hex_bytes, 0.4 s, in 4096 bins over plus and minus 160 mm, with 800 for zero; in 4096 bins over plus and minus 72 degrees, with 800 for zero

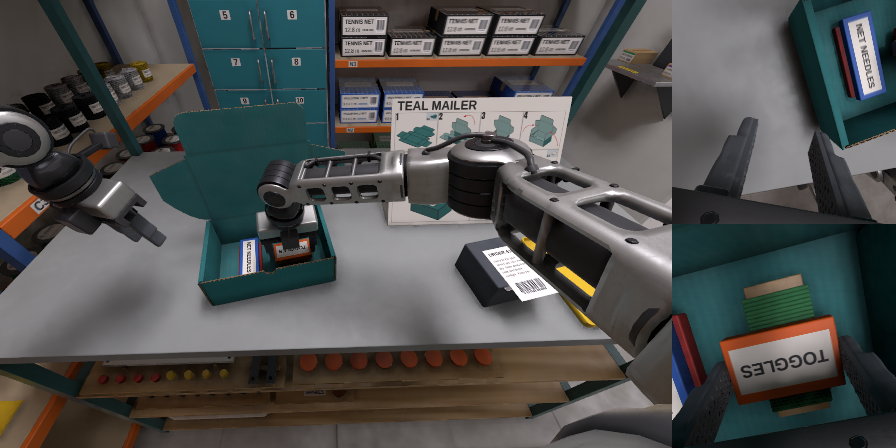R -97 466 387, -4 98 17, 97 0 23, 79. L -323 339 311, 15 97 19, 95 -9 -30, 40. Base. Head -15 45. Camera 500, 0 71 71, 100 0 0

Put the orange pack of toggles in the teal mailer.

8317FB6F78008008001EFA306E66136CF8AFACCA2E800800800800800
